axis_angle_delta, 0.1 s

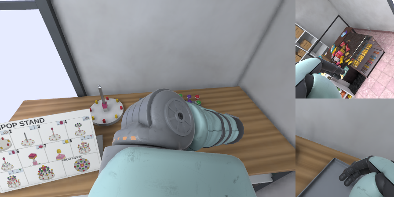R 45 -666 90, 44 1 -90, 2 -100 0, 40, tips 13 13 104, 20 66 105, 6 65 105. L 413 292 607, 0 0 -100, -100 0 0, 81, tips 13 10 103, 18 -89 104, 3 -90 105. Base. Head -85 44. Camera -2 -82 719, 6 -72 -69, -100 -9 0

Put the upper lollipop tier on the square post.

right position: -3.0 0.2 -1.3; rotation: -0.03 -0.06 -1.00 0.7; gripper: 4.0; thumb: 0.0 0.0 0.0; index: 0.0 0.0 0.0; middle: 0.0 0.0 0.0
left position: 0.0 0.0 0.0
base: 0.0 0.0 0.0
